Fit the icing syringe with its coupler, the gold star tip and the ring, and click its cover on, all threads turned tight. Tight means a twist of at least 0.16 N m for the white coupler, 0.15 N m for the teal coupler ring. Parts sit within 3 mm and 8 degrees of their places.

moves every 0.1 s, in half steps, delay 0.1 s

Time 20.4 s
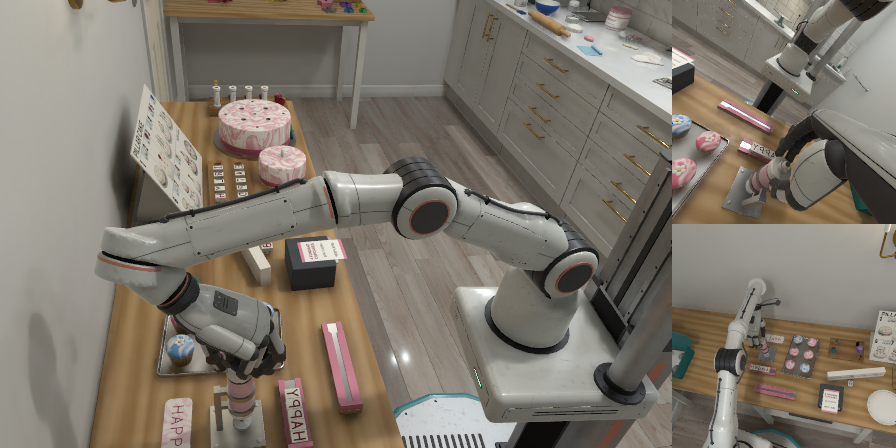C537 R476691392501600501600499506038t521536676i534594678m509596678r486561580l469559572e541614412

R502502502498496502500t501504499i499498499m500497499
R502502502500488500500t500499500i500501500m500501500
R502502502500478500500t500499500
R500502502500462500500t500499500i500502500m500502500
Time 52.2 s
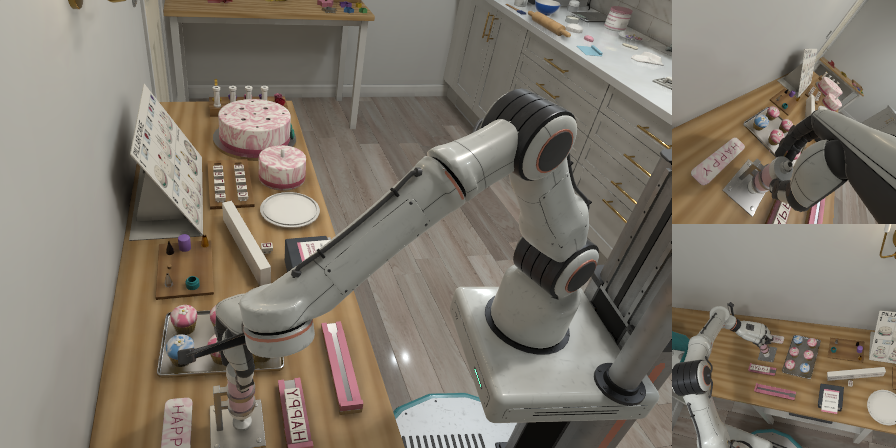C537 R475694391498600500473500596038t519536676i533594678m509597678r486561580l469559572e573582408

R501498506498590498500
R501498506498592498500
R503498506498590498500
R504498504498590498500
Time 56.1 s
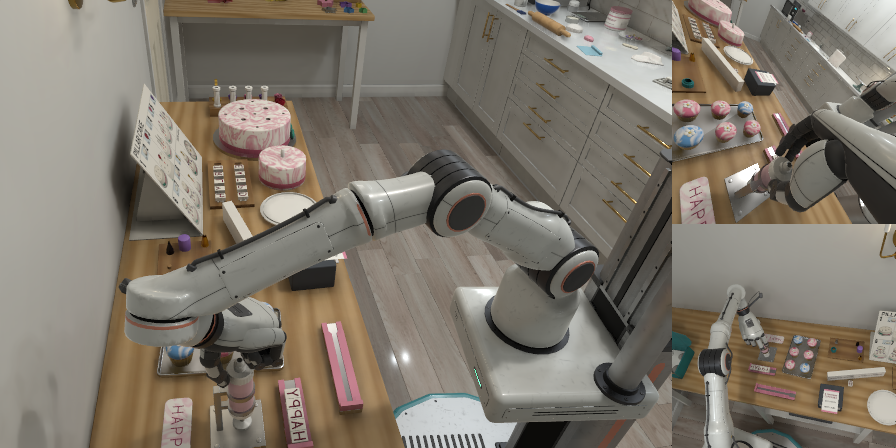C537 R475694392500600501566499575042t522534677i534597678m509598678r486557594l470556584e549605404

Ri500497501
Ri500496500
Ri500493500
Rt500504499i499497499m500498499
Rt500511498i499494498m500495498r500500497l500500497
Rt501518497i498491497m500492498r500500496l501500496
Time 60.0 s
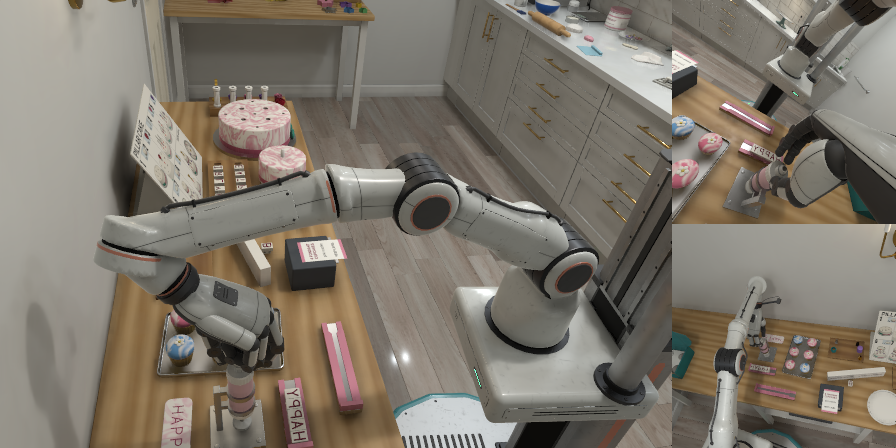C537 R475687394500600500600500508033t521541676i534596678m509593678r486557593l469555584e542612413

R468496612502456500500t500501501i500497500m500496501r500500501l501500501
R466504613502450500500t499497502i500501501m500498502
R466508611502446500500t499496501i500501500m500501501r500500502l500500502
R466510609504446500500t501508498i499495499m500496498r500500497l500501497
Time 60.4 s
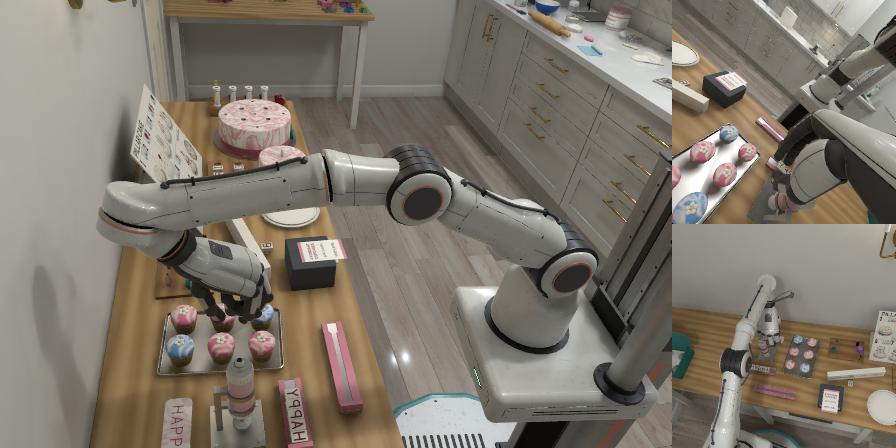C537 R468685414500600499594500533019t522548675i533587677m509589677r486557592l470556583e540612419

R466512609504446500500t500499500i501500500m500499500r500500501l500500501
R466514611504446502500i501502501l500500501
R466516611504446502500
R466516609504446502500
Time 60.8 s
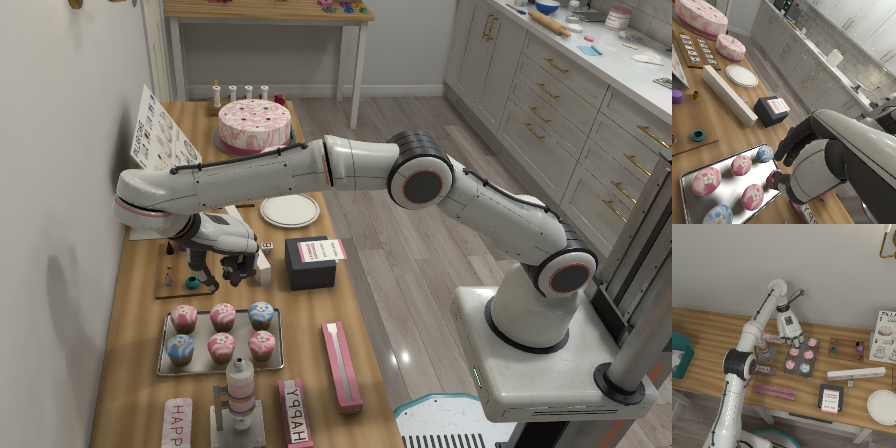C537 R460688441501600499570500571021t522546676i534588678m509589678r486557593l470556584e542608425

R464520609502446502500
R464520607502448504500
R466522607504452504500
R466524607504460504500
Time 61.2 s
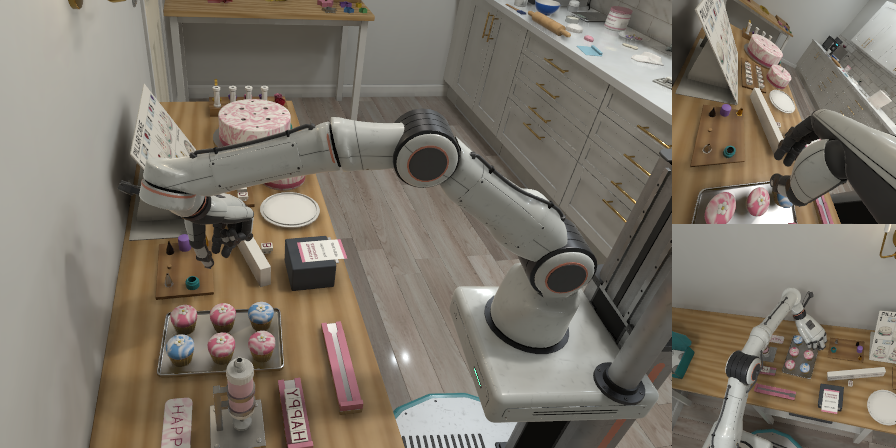C537 R452693465501600499536500593024t521544676i534589678m509589678r486557594l470556585e545603433

R466526607502468502500
R466528607502478502500
R467530605502490504500
R467536603
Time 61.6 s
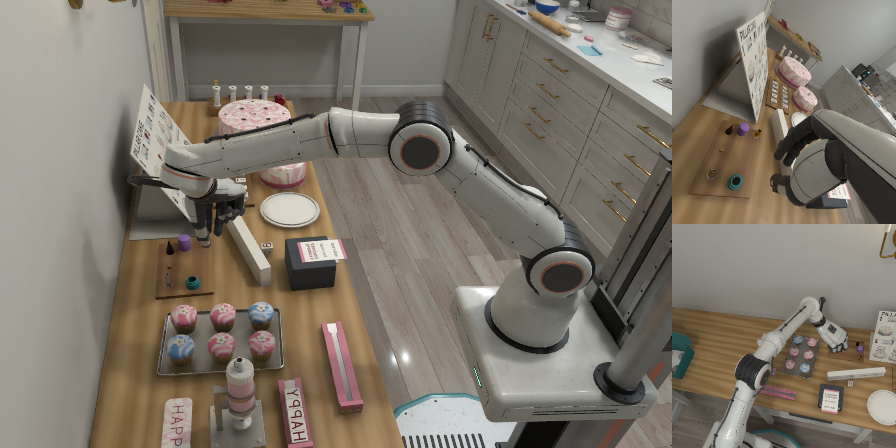C537 R446698485502600499514500599024t521544676i534589678m509589678r486557594l470556585e544605442

R469540604
R469548600
R472554594
R478558572
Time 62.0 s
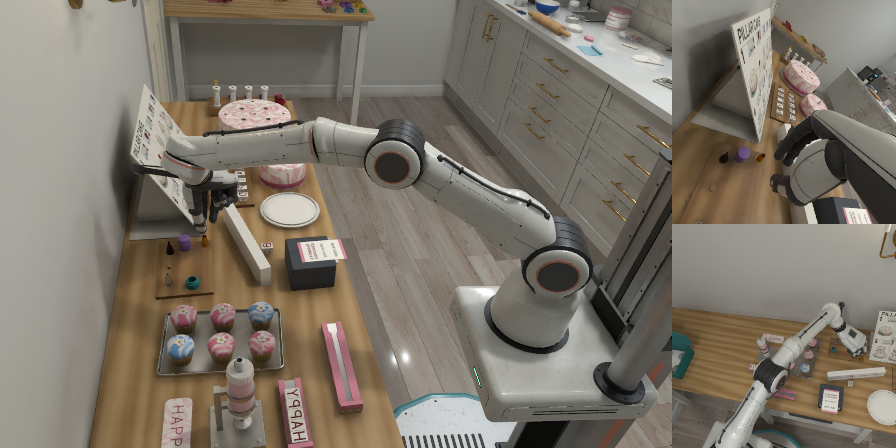C537 R438707510501600499511501599024t521544676i534589678m509589678r486557594l470556585e537620453

R486554543
R494538518
R500516504
hold
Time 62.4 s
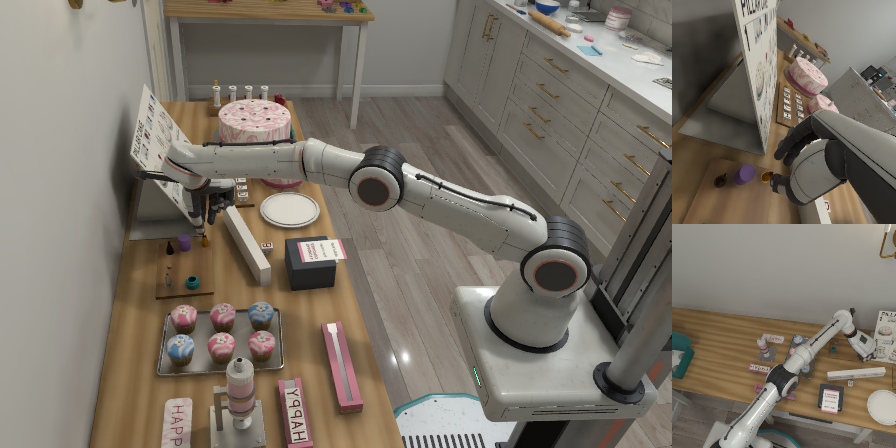C537 R434718521501600499511501599024t521544676i534589678m509589678r486557594l470556585e533636458

hold
hold
hold
R500496496
hold
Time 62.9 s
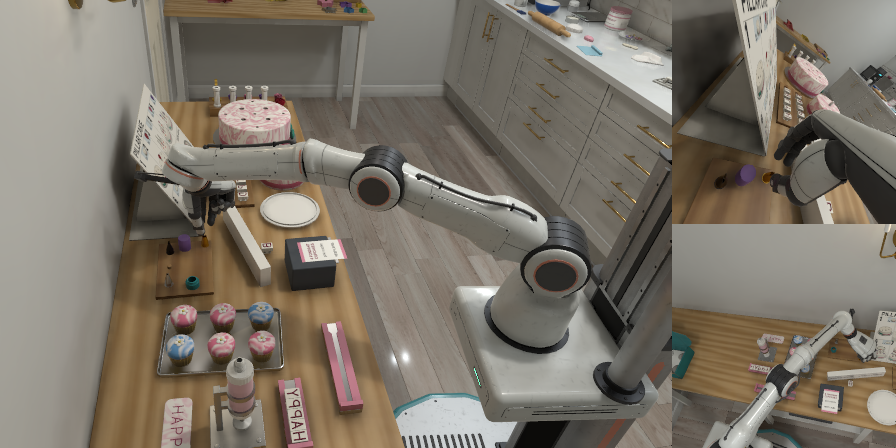C537 R434719521500600500511500599024t521544676i534589678m509589678r486557594l470556585e534635458

hold
hold
R502524496
R503550492
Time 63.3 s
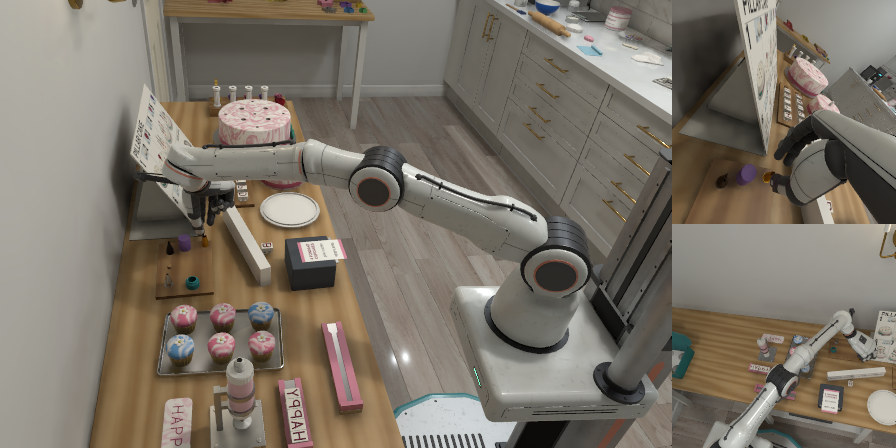C537 R434719521500600500511500599024t521544676i534589678m509589678r486557594l470556585e533635458

R503556492
R503538494
R502518498
hold
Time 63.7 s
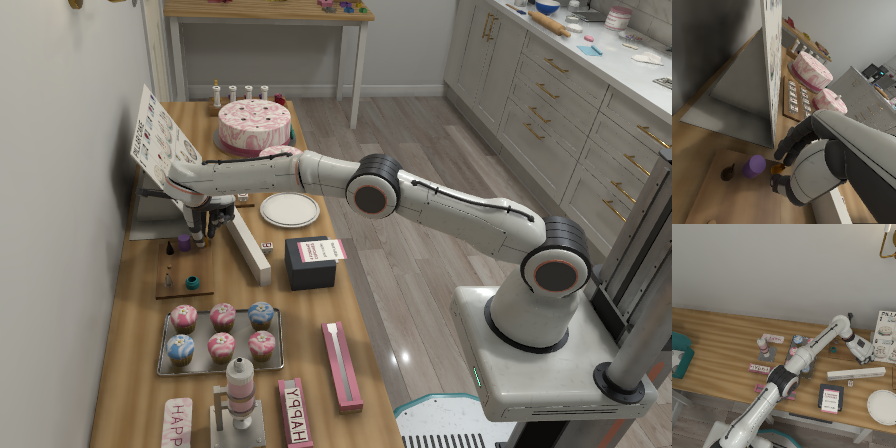C537 R434729520500600500511500599024t521544676i534589678m509589678r486557594l470556585e532640458

hold
R502496498
hold
hold
Rt500502501i500497500m500497500
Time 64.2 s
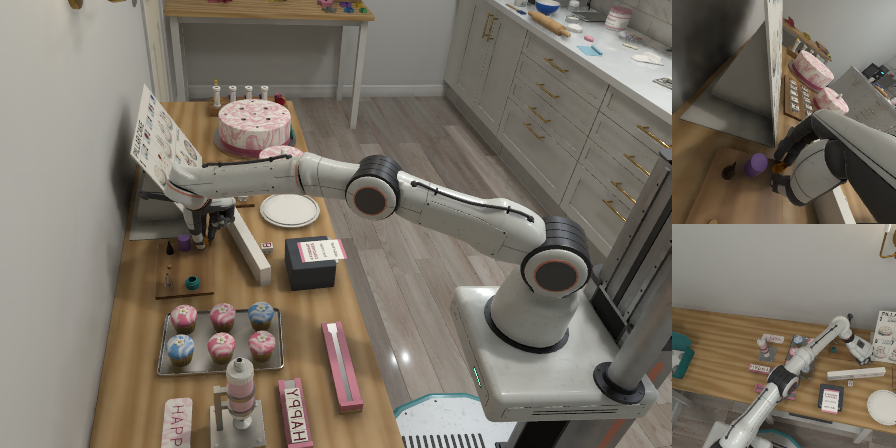C537 R434730520500600500511500599024t521544676i534589678m509589678r486557594l470556585e532640458

Rt500504501i500495500m500495500
Rt500505500i500494500m500495500
Rt500506500i500494500m500494500
Rt500506500i500494500m500494500
Rt500505500i500494500m500494500
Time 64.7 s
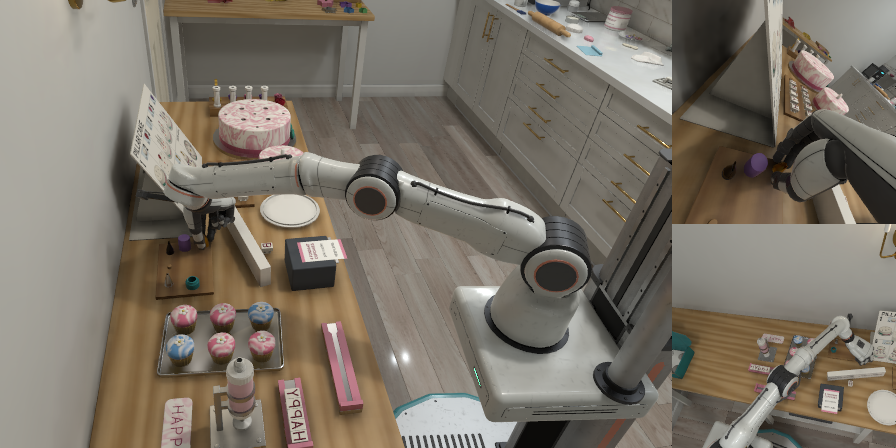C537 R434730520500600500511500599013t522548677i534583678m509583678r486557594l470556585e532640458

Rt500500499i500494500m500499500
R502498498t500503499m500498499
Rt500507498i499498499m500497498r500500499
Rt501512497i499498498m499495498r500500496l501500496
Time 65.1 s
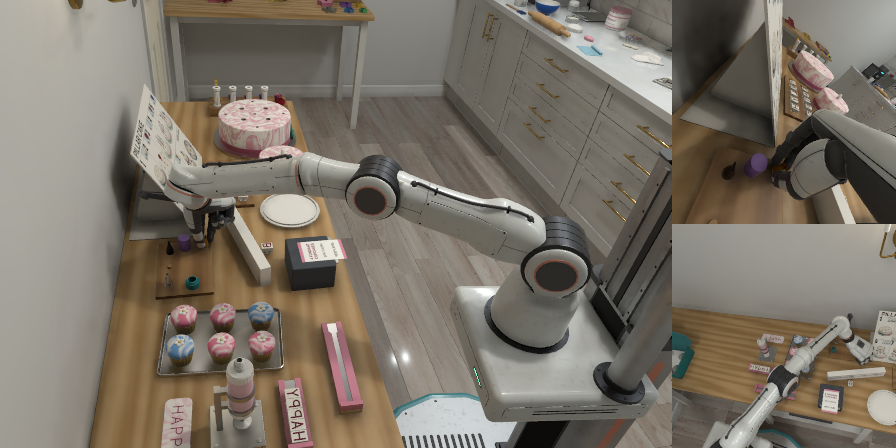C537 R434730520500600500511500599008t521549677i534577679m509580679r486557594l470556585e532640458

Rt501511497
Rt501509498r500500496l501501496
Ri499497499m500495498r500500496l501501496
Rr500500496
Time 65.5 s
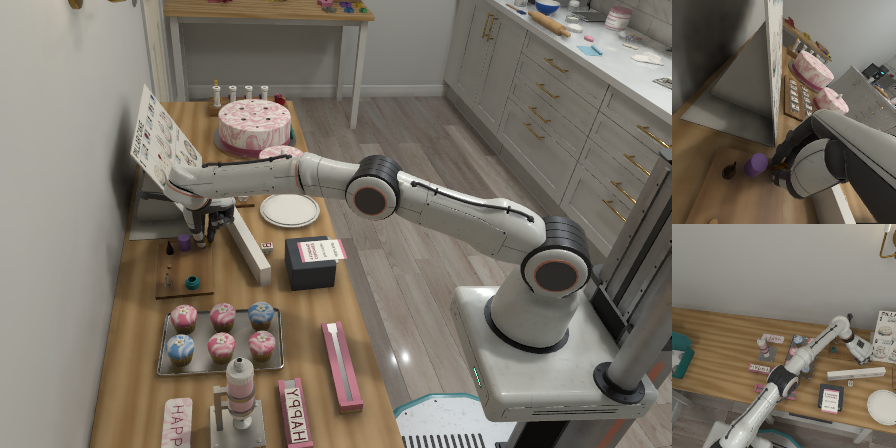C537 R434730519500600500511500599006t522552677i534578678m508580678r486557590l470556581e532640458

Rr499500496l500501497
Rr499501496l500501497
hold
Rr500501496l500501497
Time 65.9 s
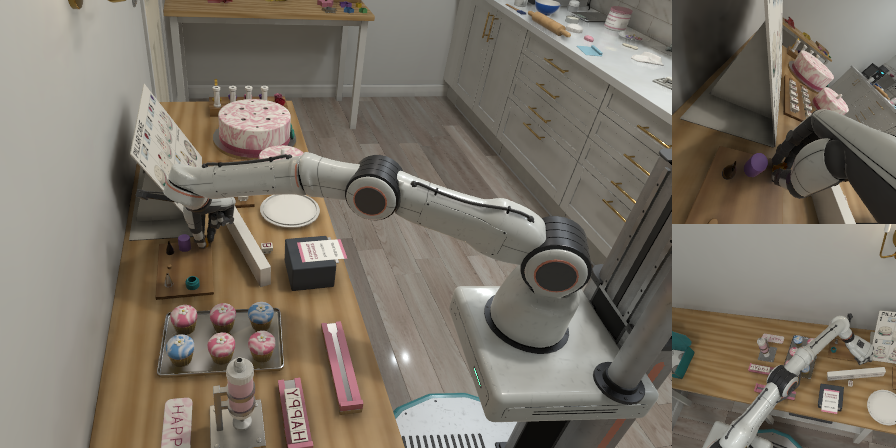C537 R434730519500600500511500599006t522552677i534578678m509580679r486557585l470558577e532640458

hold
hold
R502472496500498500500r500502498l500501499
R505446490
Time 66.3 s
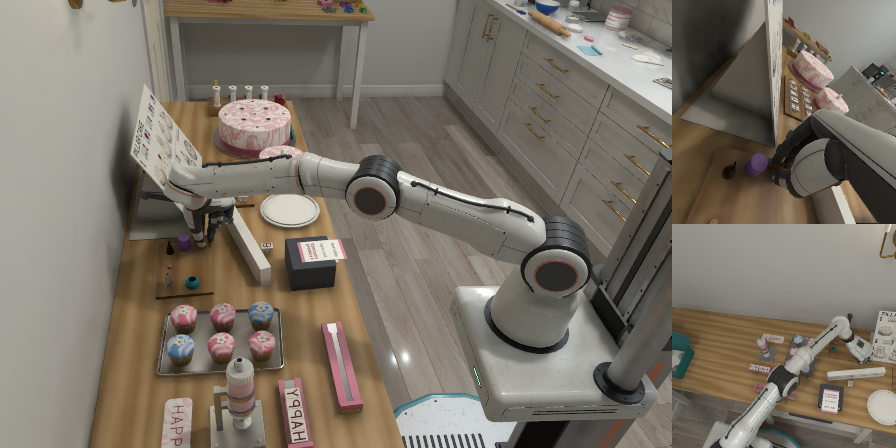C537 R434730519500600500511500599006t522552677i534578678m509580679r486558582l469559574e532640458

R513432471502492500500
R520436450500486500500
R524436432500478500500
R529438422500472500500t500509497i499496498m500494497r499501499
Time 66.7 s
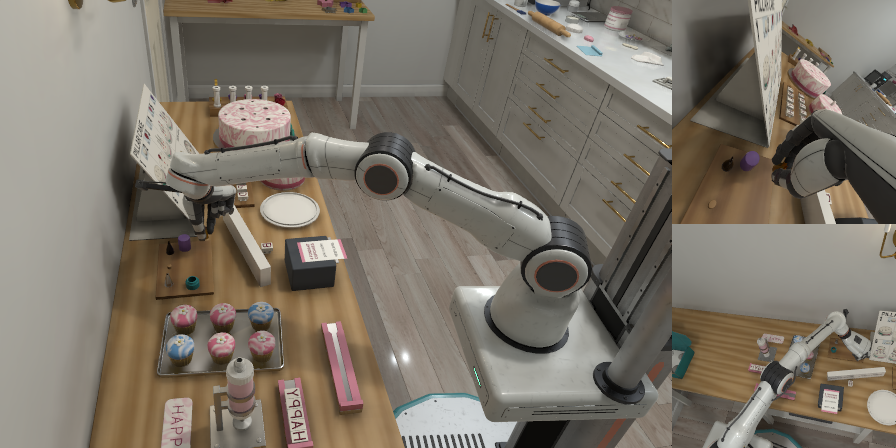C537 R435719515500600500506500600006t522552677i534578678m509580679r486560580l469560573e536623454

R532442414500466498500t500511497i499495499m500493497l500500499
R532446410500464498500
R532450406498464498500r500501499
R534452407498466498500
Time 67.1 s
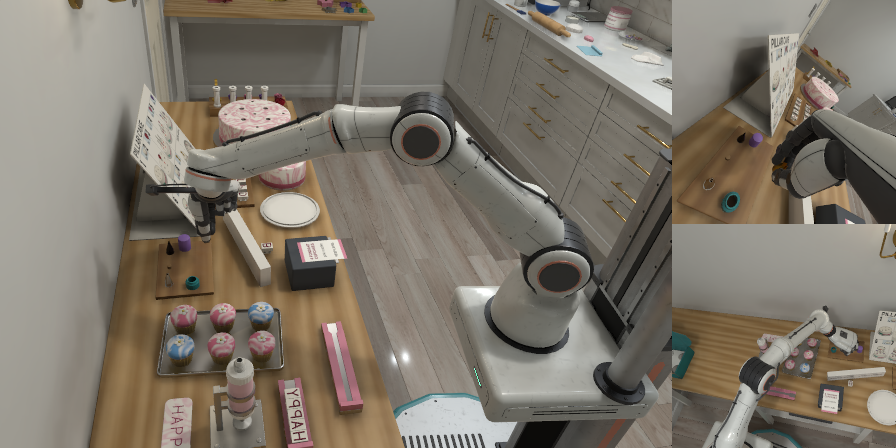C537 R442705495499600501480499598005t521552677i534577678m509580679r485560580l468560572e548600446

R534456407498466500500
R534456405498464500500
R534458405498464498500
R534460405498464498500
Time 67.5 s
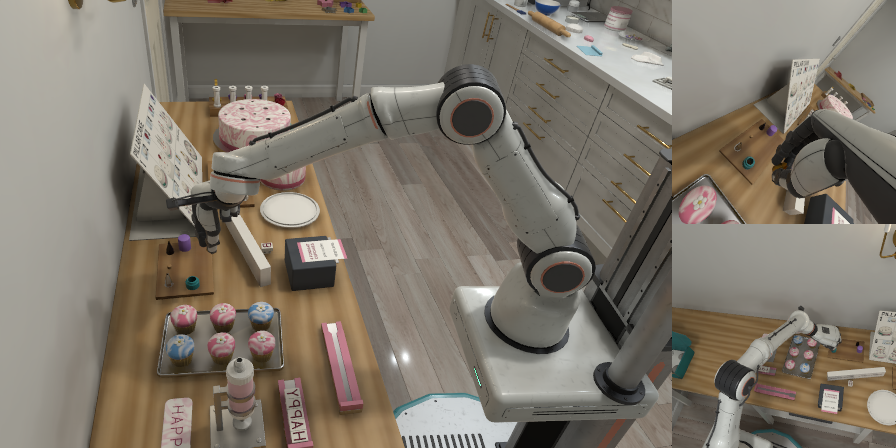C537 R449695474499600501454499589005t521552677i534577678m509580679r486561579l468560572e562585438

R534462405498464498500
R535462403498464498500
R533464402498464500500
R533466402498464500500
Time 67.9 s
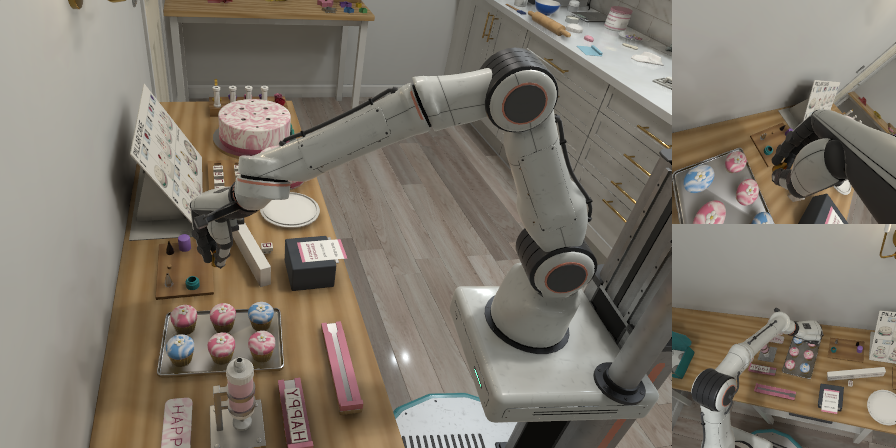C537 R456686453499600501431499573005t521552677i534577678m509580679r486561579l468560572e576576433

R535466403498464498500
R535468401498464498500
R533470398498464498500
R533474398496464498500
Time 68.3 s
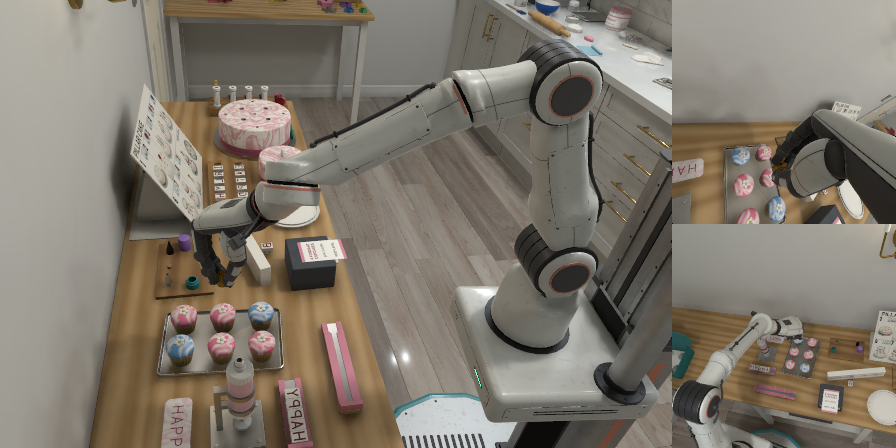C537 R463679431499600501414498551005t521552677i534577678m509580679r486561579l468560572e588571430

R535478399496462498500
R535482401498464500500
R533490400498466500500
R533502402496472498500
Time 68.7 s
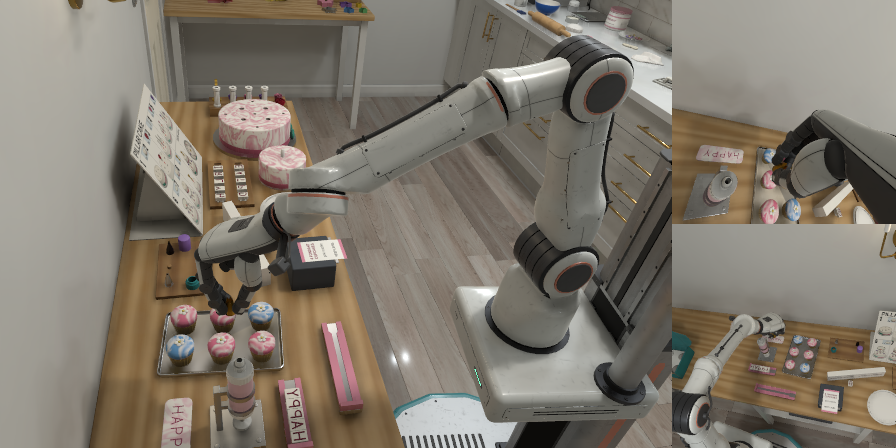C537 R471675408499600501403499526005t521552677i534577678m509580679r486561579l468560572e597569428

R527516422496482498500
R514530455498492498500
R506530480
R500518496t501509497i499497498
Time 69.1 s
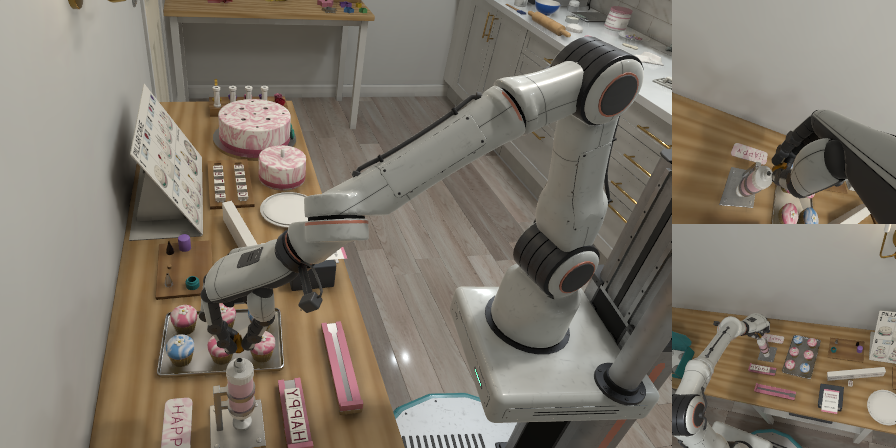C537 R476678391499600501401499511005t521552677i534577678m509580679r486561579l468560572e597569426

R500502502t501508497m499494497
R502498502498500500500t501508498
Ri499497499
Rt501508498l501500501
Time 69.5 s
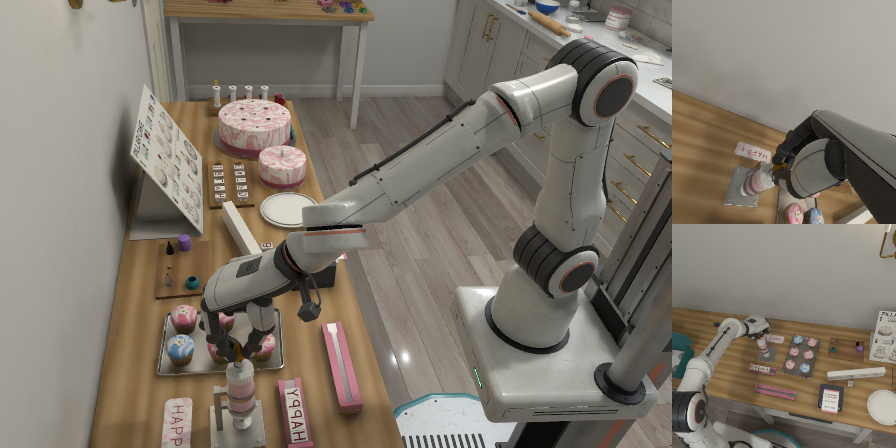C537 R476680391500600500401500511006t522552677i534577678m509580678r486561579l468560572e596569426

hold
hold
hold
hold
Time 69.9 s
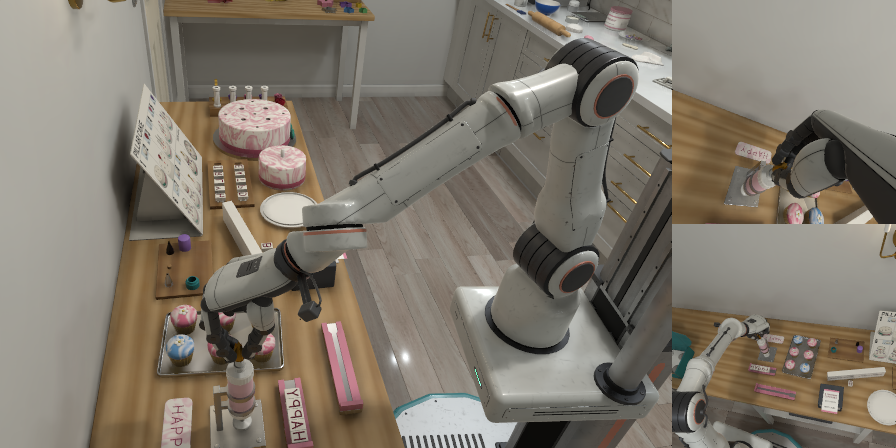C537 R476680391500600500401500511006t522552677i534578678m508580678r486561579l469560573e596569426

R502498504
hold
R502498504
hold
hold
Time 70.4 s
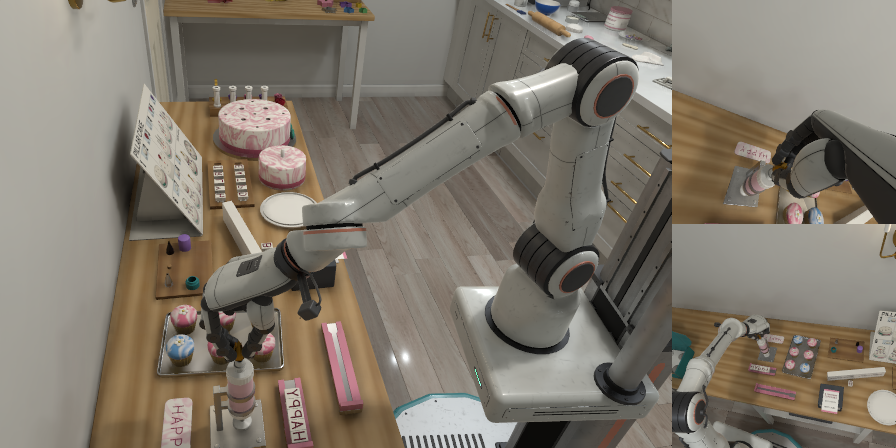C537 R476680391500600500401500511006t522552677i534578678m508580678r486561579l469560573e596569426

R502510502
R504522504
R504526504
R502520502
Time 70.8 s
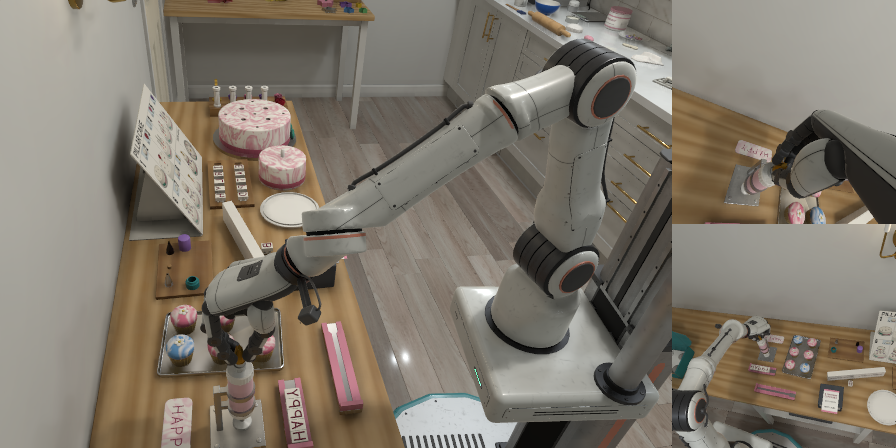C537 R476683391500600500401500511006t522552677i534578678m508580678r486561579l469560573e596570426

R502510502
hold
Rt500509497i499496499
Rt500510497
Rt500508498i499497499m500496499
Rt500503499i500499499m500499499
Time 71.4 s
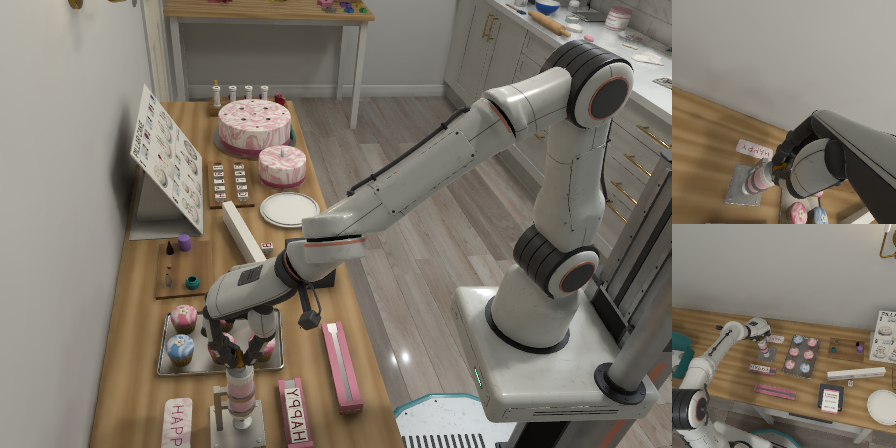C537 R476685391500600500401500511006t522551677i534578678m508580678r486561579l469560573e594570425

Rt500499500i500501500m500501500
Rt500499500i500502500m500502500
Rt500498500i500502500m500502500
Rt500498500i500503500m500503500
R502500502t500497500i500503500m500503500
Ri500503500
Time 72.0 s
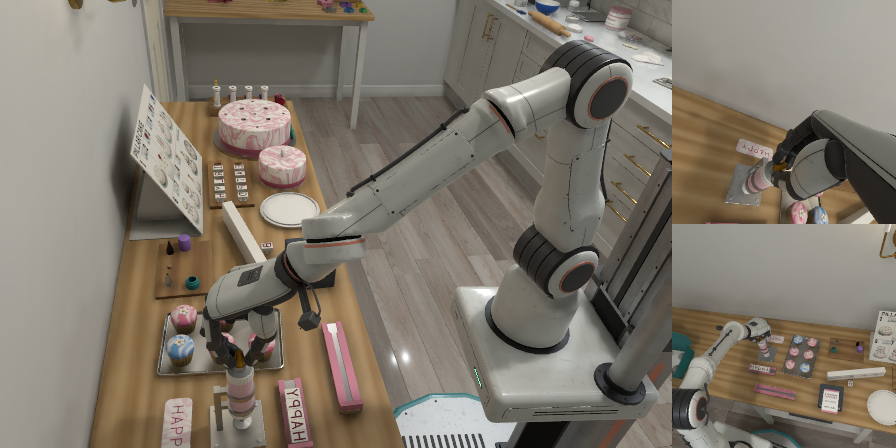C537 R476686391500600500401500511012t522549677i534581678m508583678r486561579l469560573e594570425

Rm500501500
Rt500501500i500502500r500500504l500500503
Rr500499506l501497507
Rr500495507l500498504
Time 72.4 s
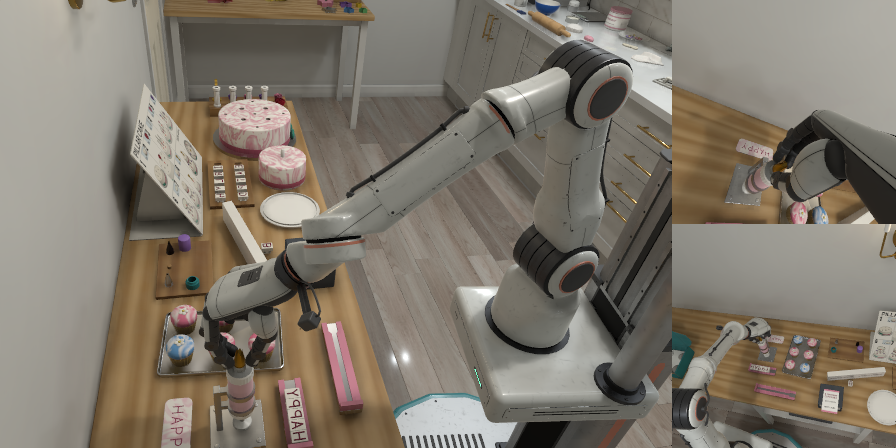C537 R476686391500600500401500511015t522547677i534583678m508584678r486561580l469560573e594570425

Rr500497508l501497507
R502494502t499498499i499502500m500502500r500500505l501498505
R502472502t499492499i499508500m500508500r500501505l501499505
R499448508500498500500t500488500i500513500m500513500r500500503
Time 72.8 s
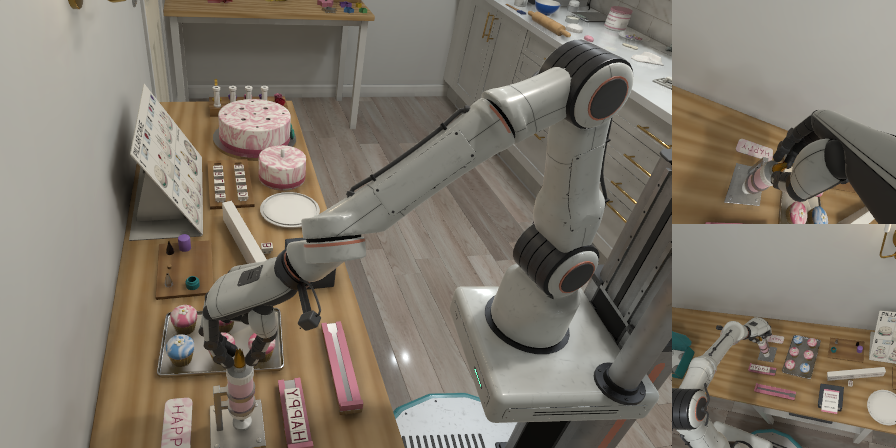C537 R476685391500600500401500511015t522548677i534584678m508584678r486558590l469556581e594570425

R487446531500492500500l501500502
R477458554500486500500i500506500r500499502
R472478562500482500500t500498500
R475492558500480500500
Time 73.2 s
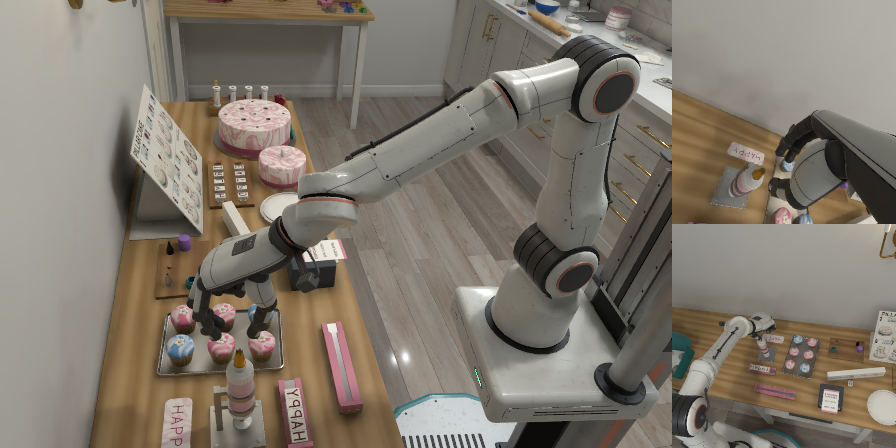C537 R474675397500600500400500505039t522537677i534597678m508597678r486558593l470556584e598569428

R477504552500480500500
R480506548500480502500
R480506548500482502500
R480508548500482502500
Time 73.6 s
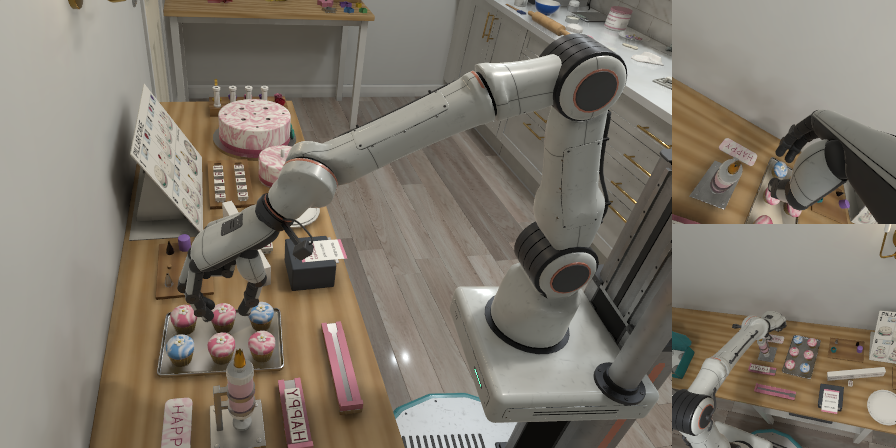C537 R467676410500600500401500488040t522536677i533597678m508597678r486557594l470555585e595570431

R480512548500480500500
R480512548500480500500
R478514550500480502500
R475516556502478502500
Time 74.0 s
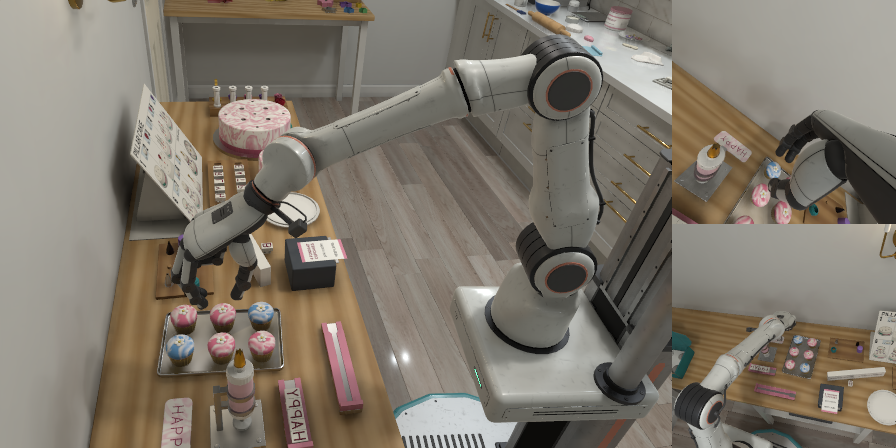C537 R462679420500600499404500473040t522536677i533597678m508597678r486557594l470555585e588571433

R472520564502474500500
R470524570500470500500
R465532579500466502500
R462538585500466502500
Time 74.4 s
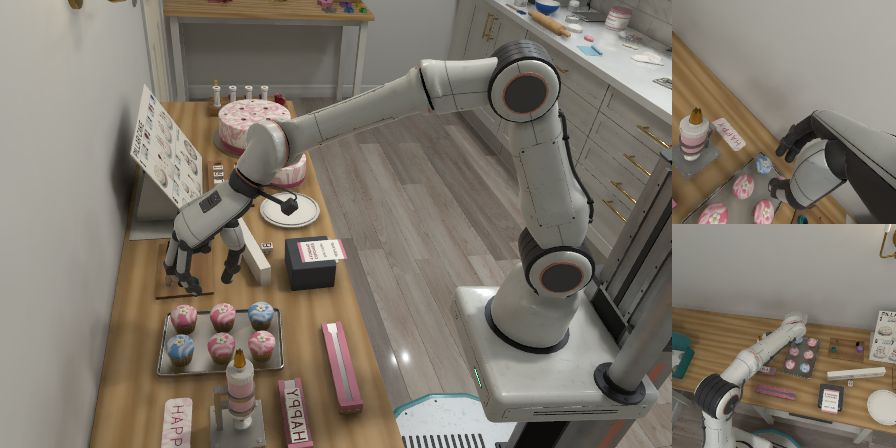C537 R456684435500600500411500454040t522536677i533597678m508597678r486557594l470555585e578576439

R460542591500466500500
R460544591500470500500
R460548589500480500500
R460552587500488502500
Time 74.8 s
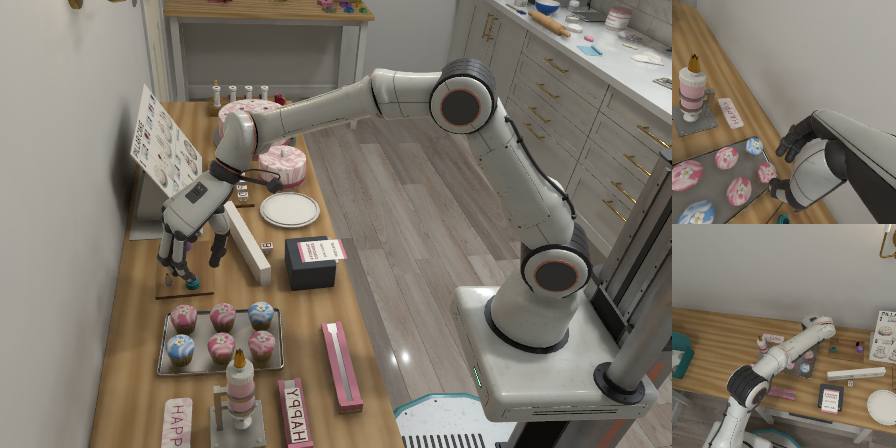C537 R446693454501600499425500433040t522536677i533597678m508597678r486557594l470555585e561588450

R462556585
R463560581
R465566573
R471570562
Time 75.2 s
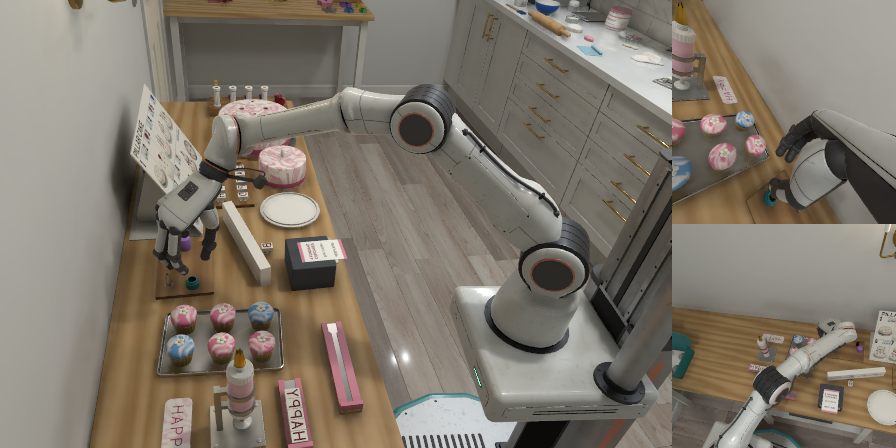C537 R439705470501600499428499431040t522536677i533597678m508597678r486557594l470555585e549605461

R483562539502500502500
R492548519
R498522504
R500506498
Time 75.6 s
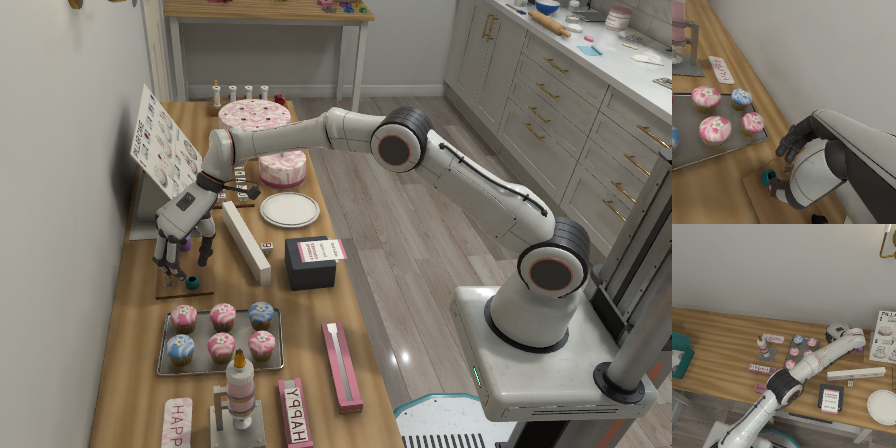C537 R434718480501600499428500430040t522536677i533597678m508597678r486557594l470555585e543619467

hold
hold
hold
hold
hold
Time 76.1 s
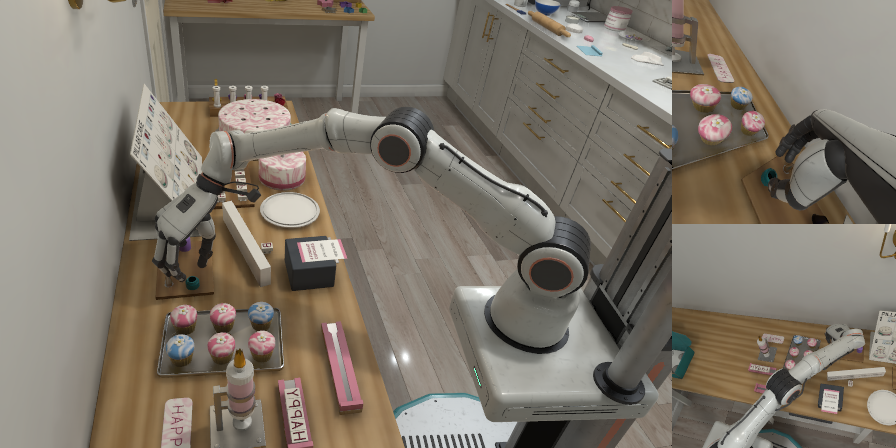C537 R434719480500600499428499431040t522536677i533597678m508597678r486557594l470555585e543619467

R502496496
hold
hold
hold
R502524504
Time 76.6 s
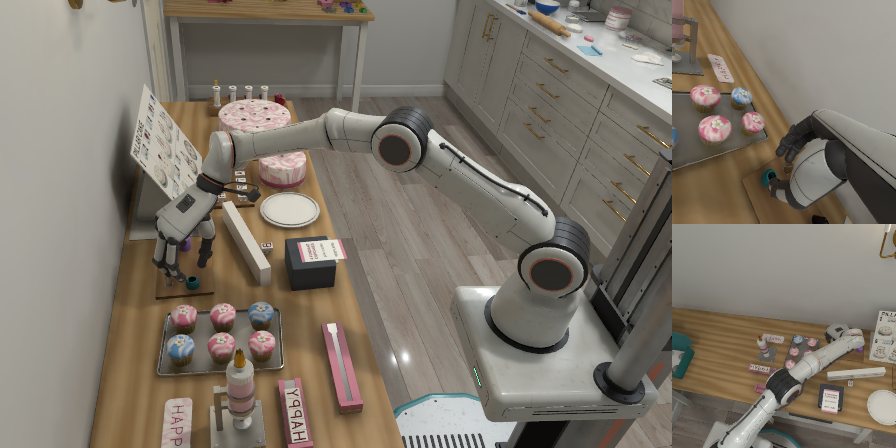C537 R434719480500600499428499431040t522536677i533597678m508597678r486557594l470555585e543618467

R501550508
R501556508
R502540504
R502520500
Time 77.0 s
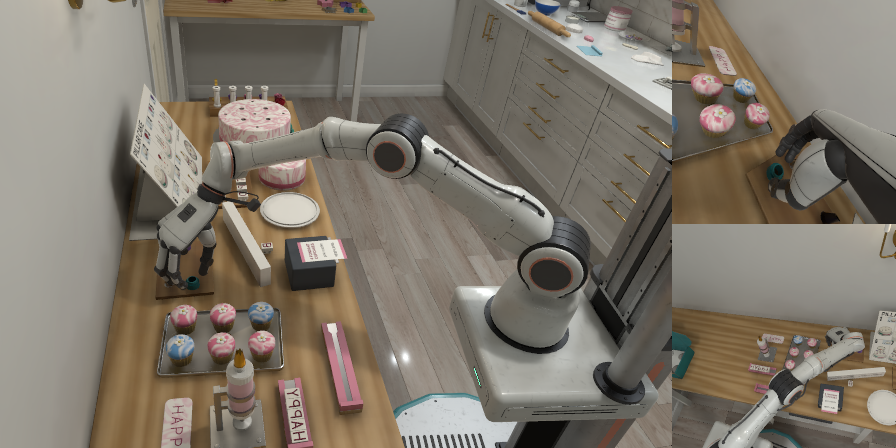C537 R434728481500600499428500431040t522536677i533597678m508597678r486557594l470555585e541624468

hold
hold
R508484501
R514476503
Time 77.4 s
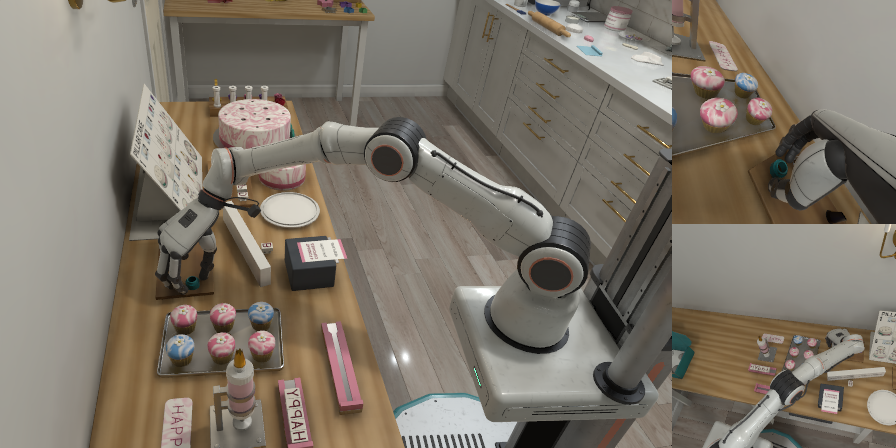C537 R434731481500600499428499431040t522536677i533597678m508597678r486557594l470555585e541625469

R512490505
R506516501
hold
R500504498
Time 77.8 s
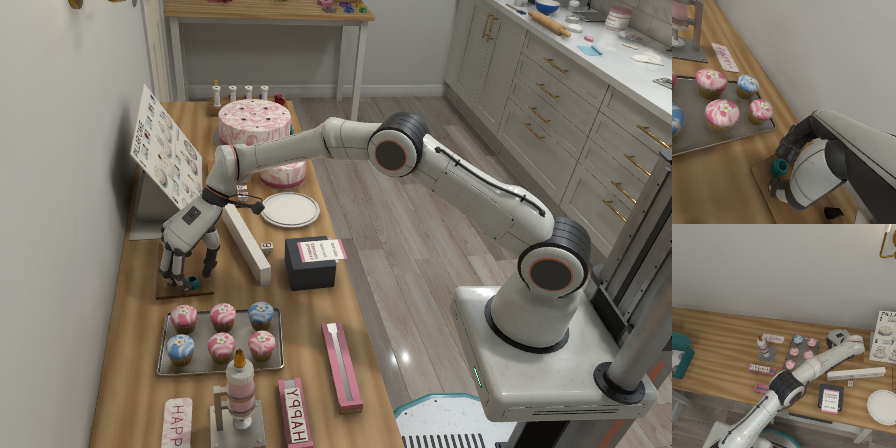C537 R436730482500600499428499431040t522536677i533597678m508597678r486557594l470555585e542623469

hold
hold
R502498500
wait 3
R498496498t500506500i500496500m500495500
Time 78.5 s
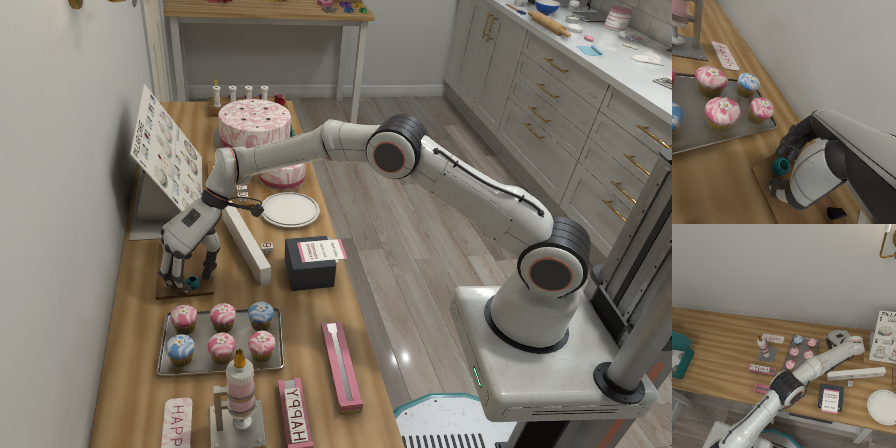C537 R436731482500600499428499431040t522536677i533597678m508597678r486557594l470555585e542623469

R496496496
R498498496i500496500
Rt500505500i500495500m501495500
Rm501495500
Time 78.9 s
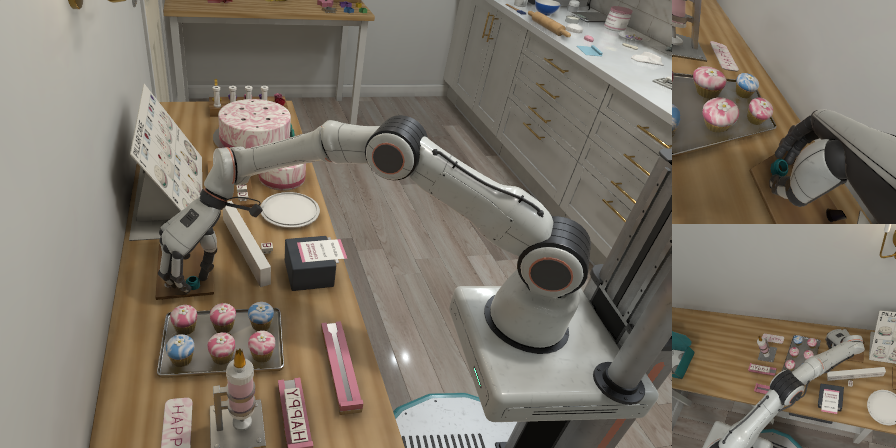C537 R435731482500600499428500431030t522542677i533593678m508593678r486557594l470555585e541624469

Rt500504500i500495500m500495500
Rt500501500i500499500m500499500
Rt500509497i500497499m499497498r500500498l500500499
Rt501516495i499495498m500494497r500500496l500500496
Rt501520494i499492497m499491496r500500496l501500496
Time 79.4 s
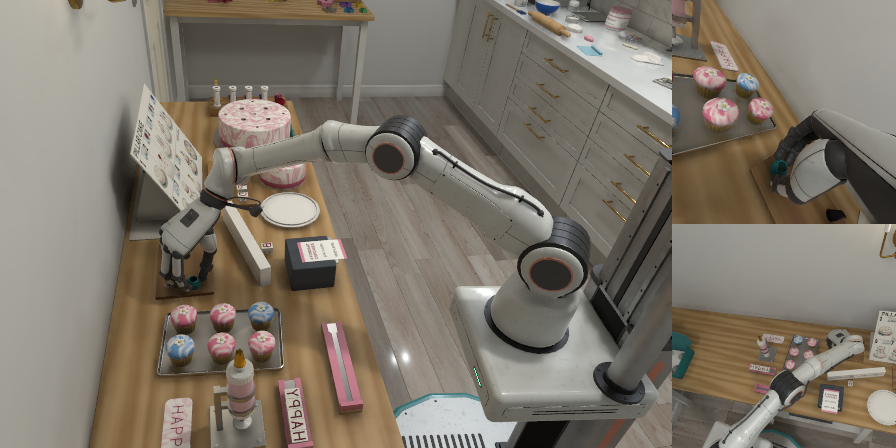C537 R435731482500600499428499431026t522543677i534590678m509590678r486557594l470555585e541624469

R502494498t501518495r500500496l501501496
R502470496i498491497m500490496r500500496l501501496
R505442490500496500500t500511497i499494499m500493498r500500496
R515420469500480500500t500512497r500501496l501501497
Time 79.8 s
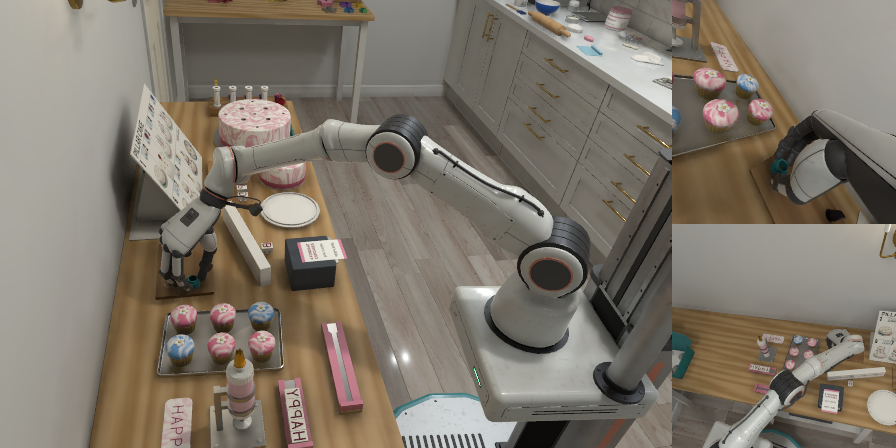C537 R435730482500600499428500431023t522545676i534589678m508590678r486557589l470556580e542622468

R527414446502462500500r500501496l500501497
R534414431502450498500t501514496i499493498m500492497r500501496l500501497
R539420423500442496500t501517495i498492497m500491496r499501496l500501497
R541426417498440496500i498491497l500501497
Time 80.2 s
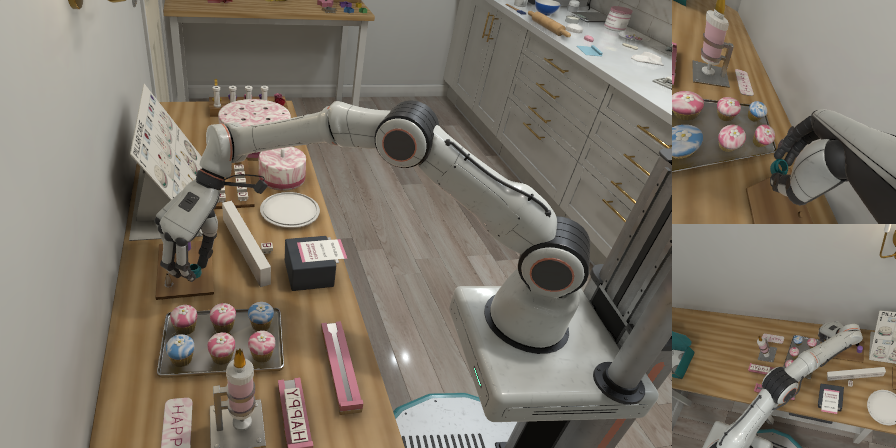C537 R438713474499600500443499418024t522545676i534589678m508590678r486558584l470557576e544614464

R542432413498440496500t501518495r499502498l500501498
R542434411498440496500i499492498l500501499
R544436410500440496500
R544440410500440496500r500502499
